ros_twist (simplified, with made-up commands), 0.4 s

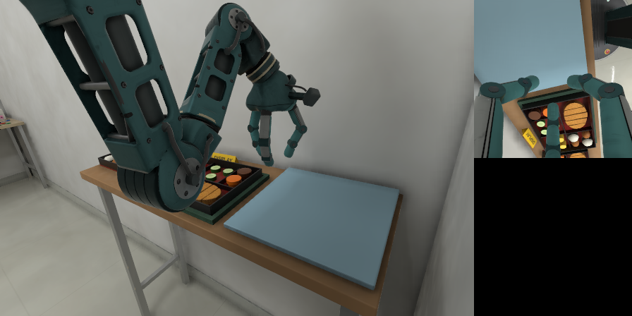R 386 -13 156, 0 0 -100, -72 69 0, 47, tips 0 -31 152, 28 16 153, -27 16 152. Base. Camera -25 -260 345, 71 60 -38, 61 -78 -9

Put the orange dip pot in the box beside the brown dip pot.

twist: {linear: {x: -0.001, y: 0.001, z: -0.002}, angular: {x: 0.01, y: 0.00, z: 0.00}}
gripper: {position: 0.060}
thumb: {thumb_x: 0.000, thumb_y: -0.021, thumb_z: 0.000}
index: {index_x: 0.016, index_y: 0.010, index_z: 0.000}
middle: {middle_x: -0.018, middle_y: 0.011, middle_z: 0.000}
cmd_vel: {linear: {x: 0.000, y: 0.000}, angular: {z: 0.000}}
